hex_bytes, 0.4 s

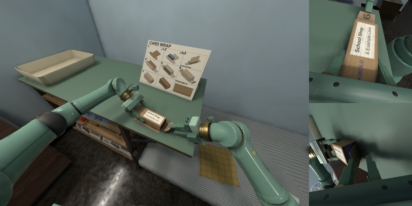R 96 416 254, -70 57 43, 49 82 -30, 26. L -45 424 342, 69 58 -43, -53 0 -85, 62. Base. Camera 456, 0 70 71, 100 0 0

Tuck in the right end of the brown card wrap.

7F875F87A800800800C4680080080080080080078C800800800
